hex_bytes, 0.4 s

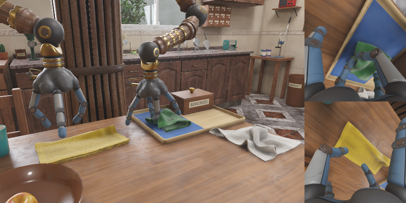R -305 276 655, 0 100 0, 91 0 41, 66, tips 0 -43 179, 144 0 159, 0 43 179, -146 0 158. L 7 346 859, 7 99 7, -28 -5 96, 7, tips 0 15 174, 116 0 176, 0 -11 173, -116 0 177. Base. Camera 389, 0 30 95, 100 0 0

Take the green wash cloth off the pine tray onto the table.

800800800800800800A958008008008008008008008008008008008007A88056B7800800800FFF800800800800800800800800800800800800800800800
